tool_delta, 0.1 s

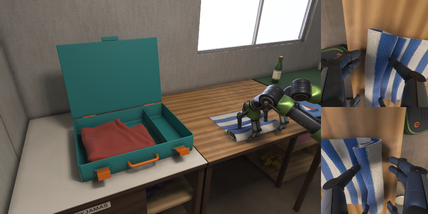R 559 579 916, -3 100 6, 39 7 -92, 64, tips 0 -41 145, 12 41 147, -12 40 147. L 403 578 852, -3 100 7, -39 -8 92, 64, tips 0 41 146, 12 -40 147, -12 -40 147. Base. Camera 620, 0 46 89, 100 1 0

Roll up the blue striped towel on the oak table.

R500511500488499500501t500500500i500501500m500501500 L500489500512500500501t500500500i500499500m500499500 B500500500
